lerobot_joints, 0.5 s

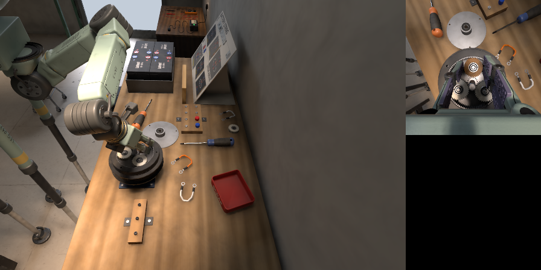R joints 2 123 94 100 72 109 -153, 578 -299 109, 29 42 -86, 83 -56 0, 41. Torso joints 595. Camera 649 -766 636, 18 66 -73, 98 -19 7
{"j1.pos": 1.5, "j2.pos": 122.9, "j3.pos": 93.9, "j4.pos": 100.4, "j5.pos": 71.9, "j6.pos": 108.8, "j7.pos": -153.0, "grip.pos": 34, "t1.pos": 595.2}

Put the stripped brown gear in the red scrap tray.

{"j1.pos": 1.5, "j2.pos": 122.9, "j3.pos": 93.9, "j4.pos": 100.4, "j5.pos": 71.9, "j6.pos": 108.7, "j7.pos": -153.0, "grip.pos": 26, "t1.pos": 595.2}
